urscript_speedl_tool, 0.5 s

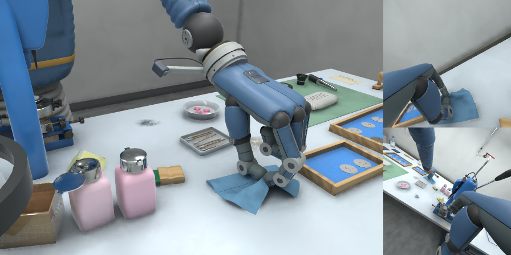R -444 91 782, 0 100 0, 55 0 -84, 154, tips 26 -17 196, 37 167 199, 7 168 200, -22 168 194. L 149 329 452, 19 95 -23, -64 30 71, 0, tips 30 -60 175, 34 -84 177, 11 -72 102, -19 -69 90. Camera 346, 1 44 90, 100 -3 0

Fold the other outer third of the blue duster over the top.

speedl(in_tool([0.000, 0.000, 0.000, 0.00, 0.00, 0.00]), a=5) # right
rq_move(0) # right
set_thumb([0.000, 0.000, 0.000]) # right
set_index([0.000, 0.000, 0.000]) # right
set_middle([0.000, 0.000, 0.000]) # right
set_ring([0.000, 0.000, 0.000]) # right
speedl(in_tool([-0.004, 0.017, 0.005, -0.18, -0.01, 0.00]), a=5) # left
rq_move(255) # left
set_thumb([0.000, 0.000, 0.000]) # left
set_index([0.000, 0.000, 0.000]) # left
set_middle([0.000, 0.000, 0.000]) # left
set_ring([0.000, 0.000, 0.000]) # left
